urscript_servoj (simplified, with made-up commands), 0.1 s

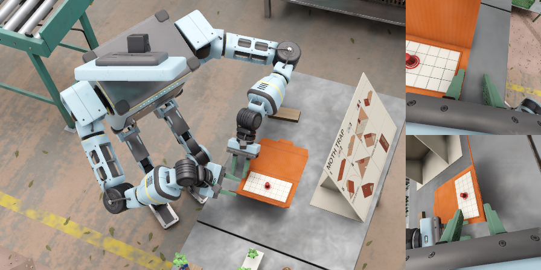R joints 86 14 -42 99 -122 81 36, 581 21 106, 31 63 -71, 46 -75 -47, 40. L joints 102 51 -84 122 -117 47 17, 500 93 17, 36 -57 -74, -85 -53 0, 34. Torso joints 332. Base. Camera 1449 -441 1787, -54 24 -81, 57 81 -13
right: servoj([1.5034, 0.2494, -0.7350, 1.7207, -2.1233, 1.4195, 0.6290])
right: rq_move(161)
left: servoj([1.7855, 0.8876, -1.4706, 2.1273, -2.0474, 0.8230, 0.2957])
left: rq_move(177)
set_torso([0.332])
set_base([0.000, 0.000, 0.0000])

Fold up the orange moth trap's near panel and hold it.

right: servoj([1.5043, 0.2479, -0.7349, 1.7216, -2.1230, 1.4195, 0.6307])
right: rq_move(162)
left: servoj([1.7835, 0.8854, -1.4734, 2.1212, -2.0417, 0.8226, 0.2919])
set_base([0.000, 0.000, -0.0001])
